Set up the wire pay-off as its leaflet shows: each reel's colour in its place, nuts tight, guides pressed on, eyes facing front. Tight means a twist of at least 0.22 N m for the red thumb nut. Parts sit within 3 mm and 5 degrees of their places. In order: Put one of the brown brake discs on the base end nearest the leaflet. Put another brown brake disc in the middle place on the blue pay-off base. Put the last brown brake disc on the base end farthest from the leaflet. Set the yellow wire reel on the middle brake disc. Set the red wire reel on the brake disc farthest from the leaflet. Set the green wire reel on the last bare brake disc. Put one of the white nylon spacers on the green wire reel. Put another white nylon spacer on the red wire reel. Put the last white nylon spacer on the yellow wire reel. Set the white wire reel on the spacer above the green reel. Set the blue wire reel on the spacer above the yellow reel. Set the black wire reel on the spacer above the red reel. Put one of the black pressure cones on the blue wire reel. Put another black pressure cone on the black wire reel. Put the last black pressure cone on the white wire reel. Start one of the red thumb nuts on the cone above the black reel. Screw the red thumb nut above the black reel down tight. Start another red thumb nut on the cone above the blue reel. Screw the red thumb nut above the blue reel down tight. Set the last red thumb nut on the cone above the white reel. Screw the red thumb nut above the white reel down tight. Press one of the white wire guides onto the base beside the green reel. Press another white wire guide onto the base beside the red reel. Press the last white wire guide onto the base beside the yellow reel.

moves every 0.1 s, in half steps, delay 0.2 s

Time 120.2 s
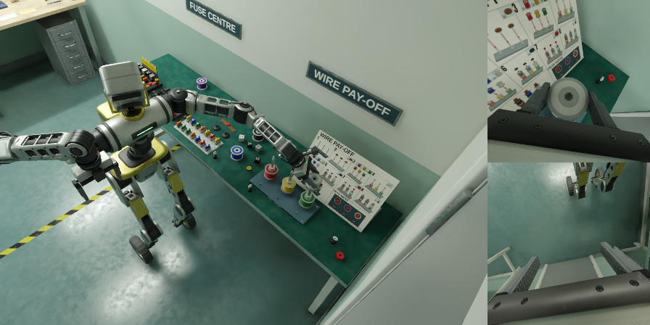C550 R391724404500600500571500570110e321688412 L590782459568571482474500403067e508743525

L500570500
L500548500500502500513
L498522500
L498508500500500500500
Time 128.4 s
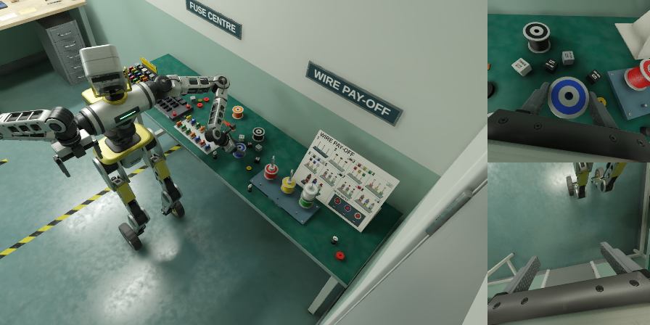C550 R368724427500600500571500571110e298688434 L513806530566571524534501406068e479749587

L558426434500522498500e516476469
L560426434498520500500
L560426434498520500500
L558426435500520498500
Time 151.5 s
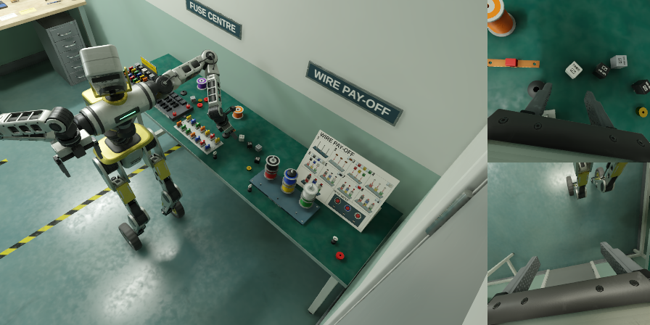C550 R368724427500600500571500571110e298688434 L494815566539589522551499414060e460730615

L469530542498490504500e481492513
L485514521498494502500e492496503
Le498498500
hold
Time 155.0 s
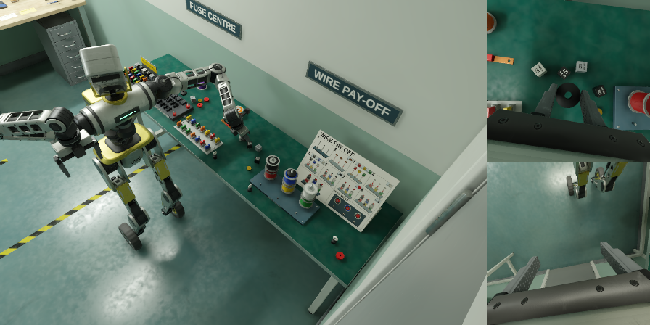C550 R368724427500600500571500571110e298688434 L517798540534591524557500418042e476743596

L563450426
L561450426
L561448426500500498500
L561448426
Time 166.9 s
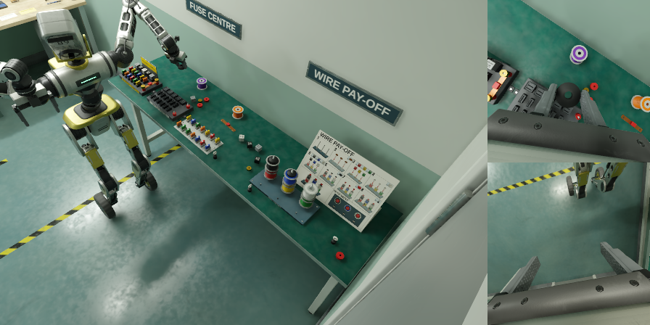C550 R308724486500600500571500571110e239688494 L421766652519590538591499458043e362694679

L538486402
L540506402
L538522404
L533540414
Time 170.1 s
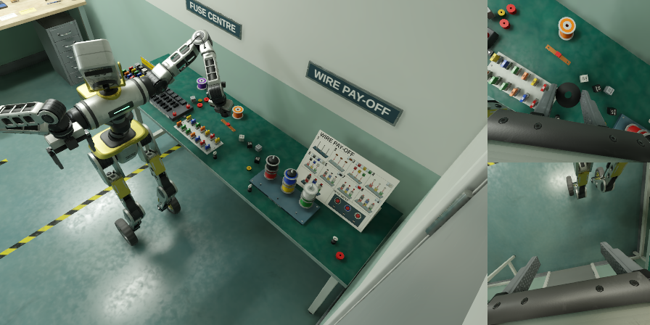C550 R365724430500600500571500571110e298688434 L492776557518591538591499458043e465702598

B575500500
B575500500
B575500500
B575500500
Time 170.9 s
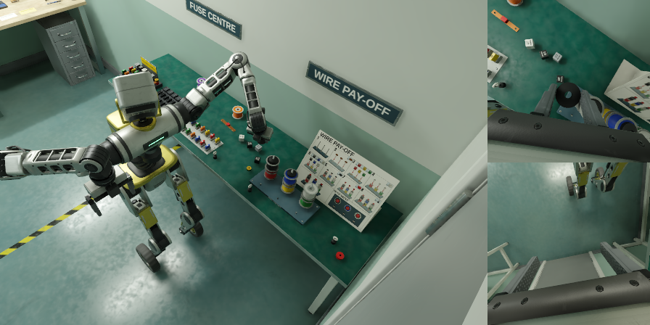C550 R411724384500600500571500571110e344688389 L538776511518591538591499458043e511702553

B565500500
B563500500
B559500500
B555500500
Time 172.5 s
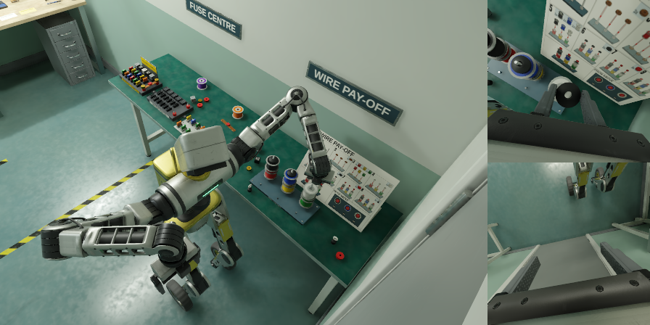C550 R464724331500600500571500571110e395688339 L591776458518591538591500458043e561702503

hold
hold
hold
L494514506
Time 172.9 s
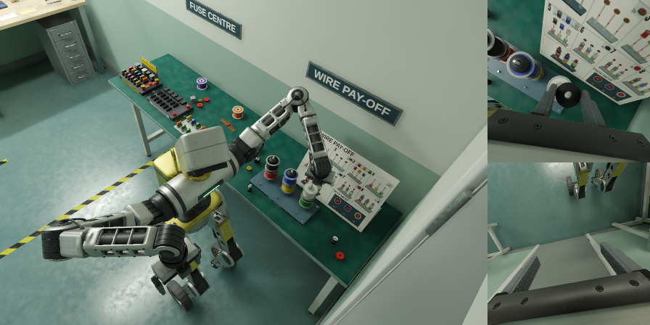C550 R464724331500600500571500571110e395688339 L591776458518591538591499458043e561702503

L485528511
L483534513500500502500
L487530511
L494530506
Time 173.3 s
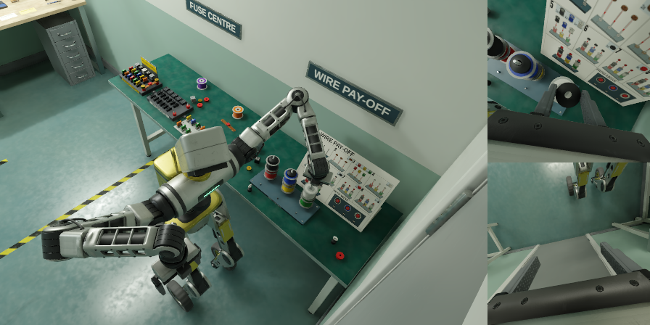C550 R464724331500600500571500571110e395688339 L589780460518591538591500458043e562704504

L498530502
L498532500
L500532500
L500530500
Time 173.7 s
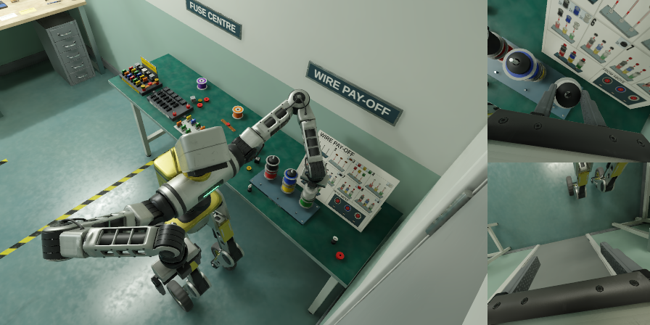C550 R464724331500600500571500571110e395688339 L588787461517591538591500458043e563707504

L500526500500500500513
L500516500
L500504500
hold
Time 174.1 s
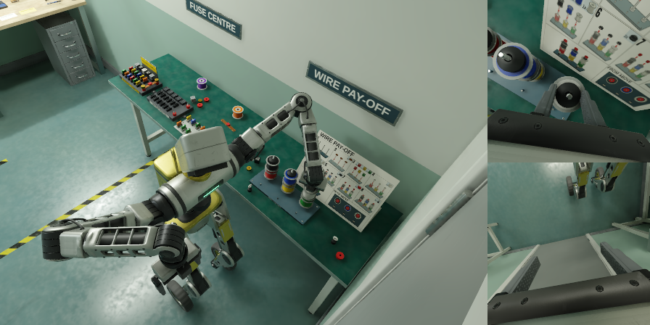C550 R464724331500600500571500571110e395688339 L588792461518591539591500458056e565709503

hold
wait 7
L496474496
L494446496500500500494
L493426510496504500500e455448519
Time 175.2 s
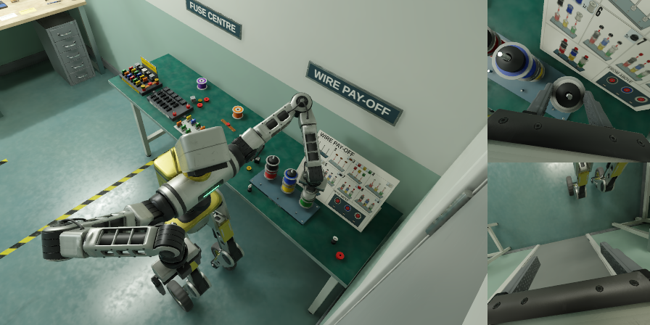C550 R464724331500600500571500571110e395688339 L588792461517591538591500458056e565708503

L494420530494506502500e432440534
L493434554492508505500e411440545
L491460574488510507500e398456554
L491502580486512507500e408488558
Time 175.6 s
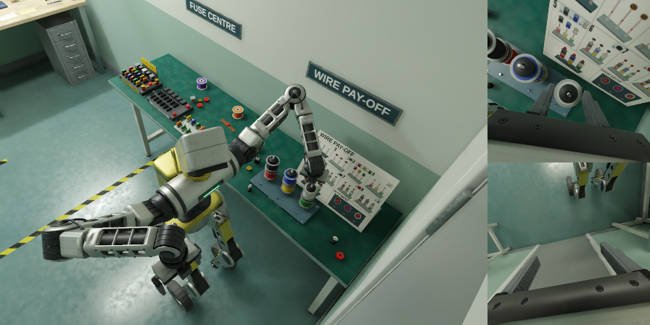C550 R464724331500600500571500571110e395688339 L586775467517592534589500454050e551697510

L489542577488512507500e431508548
L491568574490510507500
L492576568492510507500
L493564556492508505500
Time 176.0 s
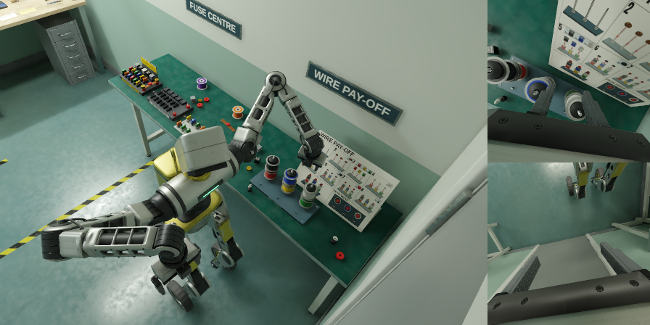C550 R464724332500600500571500571110e395688339 L585779481515596524585500448050e535696520

L496546540494506504500
L497526522
hold
hold
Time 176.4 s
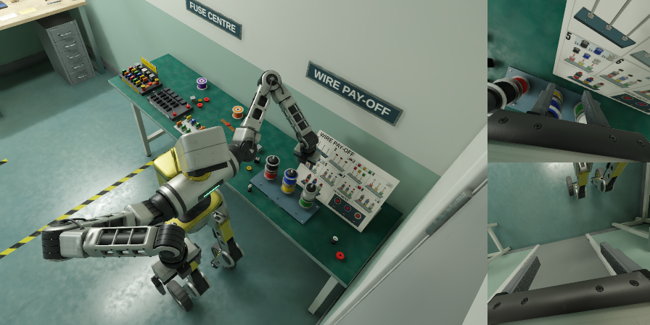C550 R464724331500600500571500571110e395688339 L584792492513598517582499443050e532697522

hold
hold
B497500500
B492500500
B486500500
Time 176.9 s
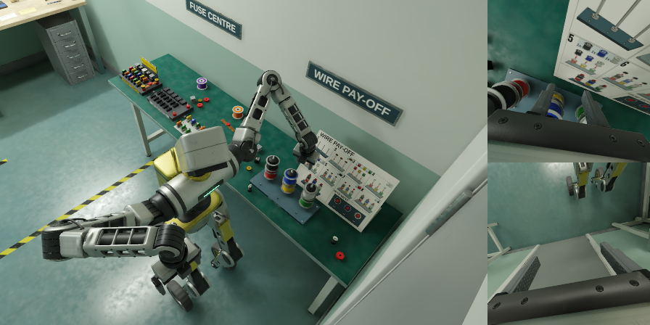C550 R464724331500600500571500571110e394688339 L584792492513598518582500443050e532697522

B479500500
B473500499
B467500499
B461500499
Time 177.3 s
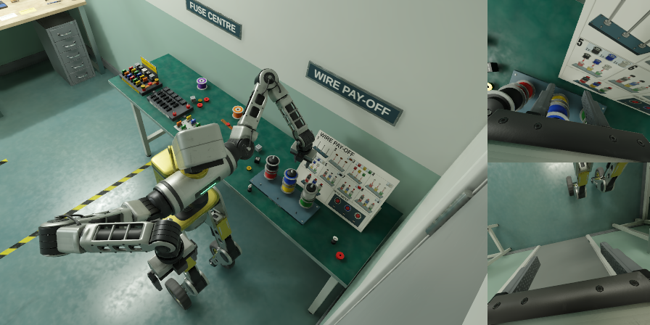C550 R459724336500600500571500571110e388688345 L579792497513598518582500443050e527697528

B455500499
B450500499
B446500499
B442500499
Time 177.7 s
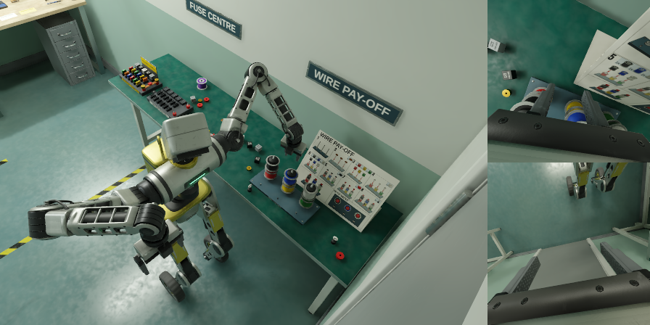C550 R446724349500600500571500570110e375688358 L566792509513598518582500443050e514697541

B438500499
B434500499
B431500499
B429500499
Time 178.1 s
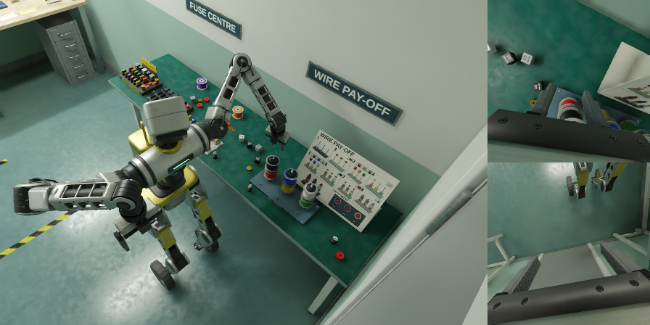C550 R428724367500600500571500570110e356688377 L548792527513598518582500443050e495697559

B428500499
B427500499
B427500499
B426500499
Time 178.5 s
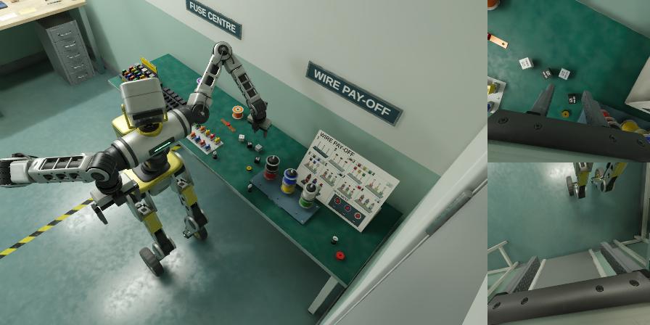C550 R406724389500600500571500570110e334688399 L527792548513598518582500442050e473697581

B427500499
B428500499
B430500498
B432500498
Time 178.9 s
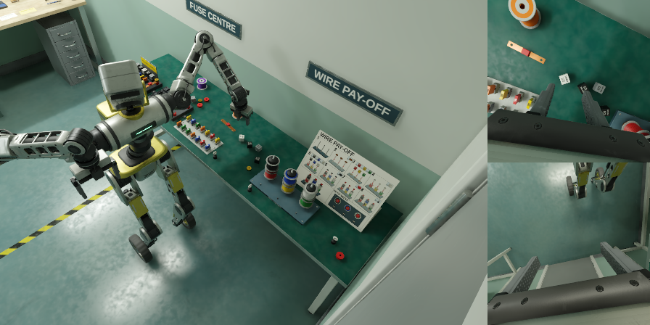C550 R383724411500600500572500570110e311688422 L505792570513598518582500442050e452697604

B435500499
B439500499
B443500499
B447500499
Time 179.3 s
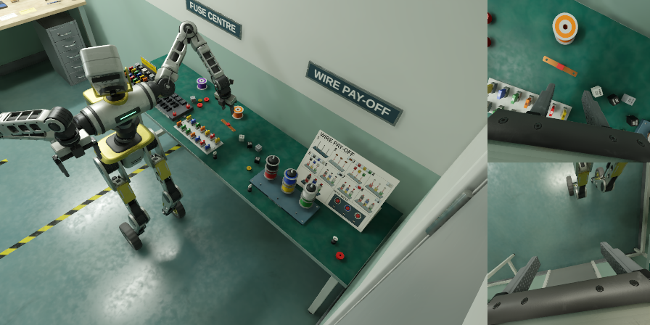C550 R360724434500600499572500569110e291688443 L482792593513598518581500442050e432697623

B451500500
B456500500
B462500499
B468501499
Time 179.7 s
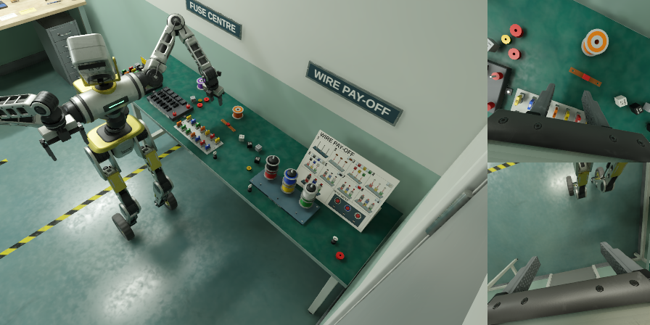C550 R347724448500600500572500569110e276688458 L469792606513598518581500442050e417697639

B475501499
B481500500
B487499500
B493500500
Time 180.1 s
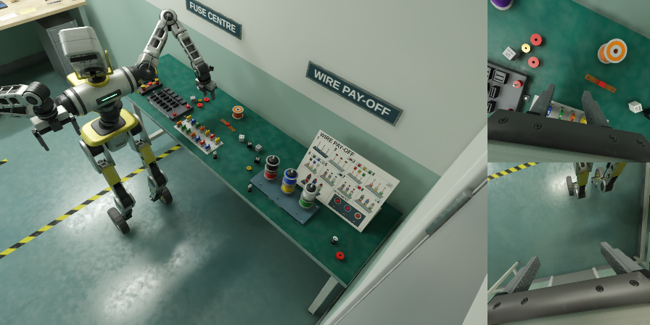C550 R338724458500600499572500569110e268688467 L460792616513598517581500441050e410697647

hold
hold
hold
hold
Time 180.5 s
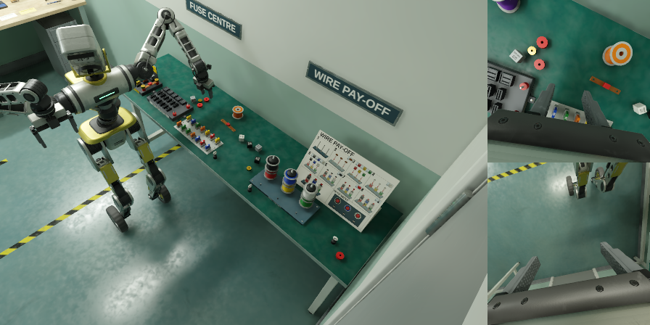C550 R336724459500600500572500569110e267688468 L459792617513598518581500441050e408697648

hold
hold
hold
L500502504
L495516522496502502500
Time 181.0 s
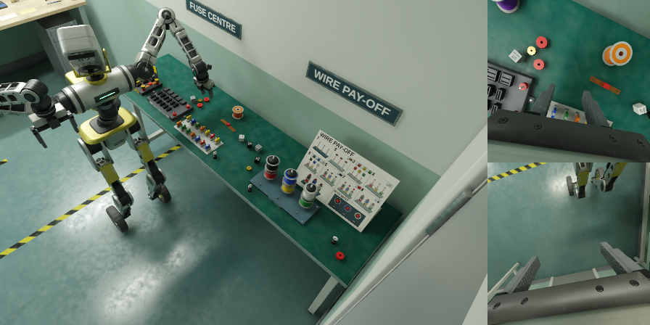C550 R336724459500600500572500569110e267688468 L459792617513598518581500441050e408697648

L491532546494506506500
L488546569489510509500
L485554581487512509500
L482558589487512509500
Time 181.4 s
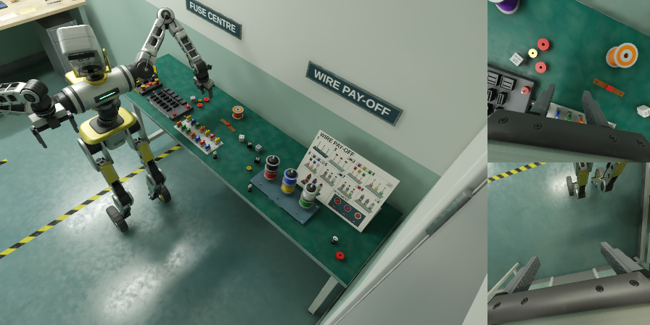C550 R336724459500600500572500569110e267688468 L457797624511598514579500439050e406698650

L482560589489512511500
L485566583489512511500
L485568573489510509500e502552524
L491562550494506506500e511548517
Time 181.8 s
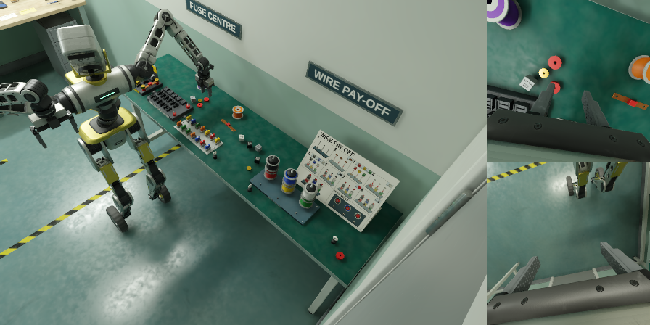C550 R336724459500600500572500569110e267688468 L454810643503600504574500433050e404704654

L495552522498504502500e520536507
L498530506
L500510502
hold
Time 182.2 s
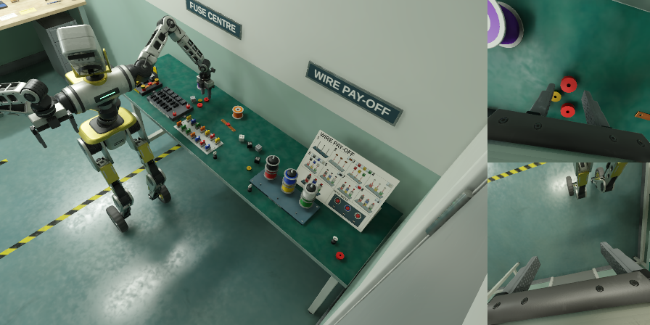C550 R336724459500600500572500569110e267688468 L452822652500600500571500429050e406712656

hold
hold
hold
L500500498
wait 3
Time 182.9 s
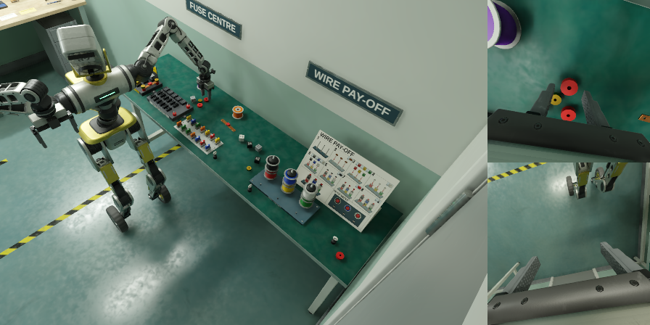C550 R336724459500600500572500569110e267688468 L453823652500600500571500429050e407712656

L502514500
L502526500
L500532498
L500528500
L500516500
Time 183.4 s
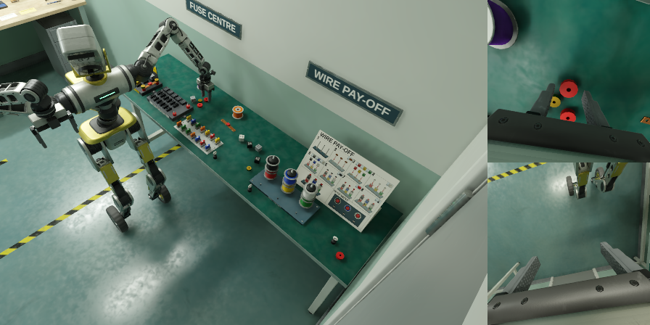C550 R336724459500600500572500569110e267688468 L453827652500600500571500429050e410714656

hold
hold
L500500500500500502460
L500500500500500502460
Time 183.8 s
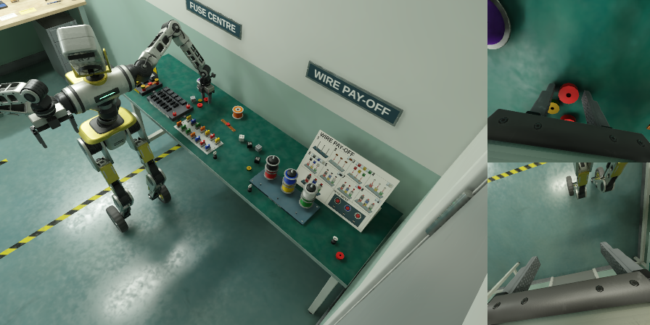C550 R336724459500600500572500569110e267688468 L453829652500600500571500429050e411715656

L500500500500500500464
hold
L500500500
hold
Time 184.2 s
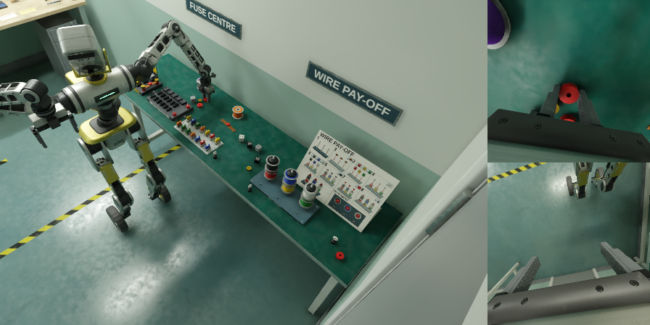C550 R336724459500600500572500569110e267688468 L453829652500600500571500429032e411715656

hold
L504474492
L509448481
L519438455
L533442428e502482492
L542448412e512494493
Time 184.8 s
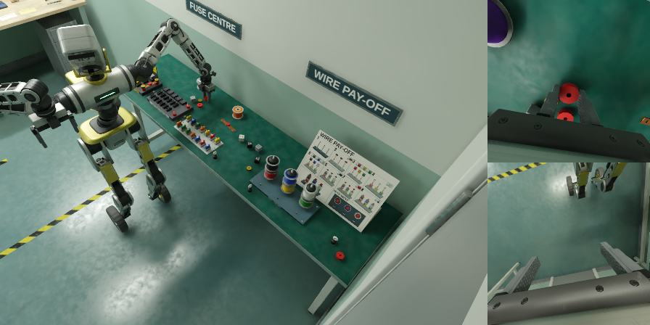C550 R336724459500600500572500569110e267688468 L454822649500600500571500430032e409711655

L544454409
L542458406
L544462405
L544468403
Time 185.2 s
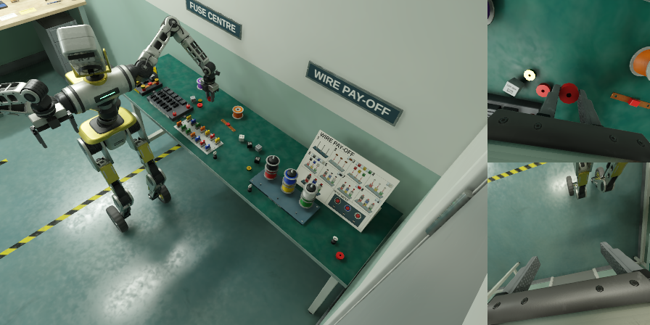C550 R336724459500600500572501569110e267688468 L463811630500600500571501429032e413710653

L544472405
L546476403
L544480407
L535486424
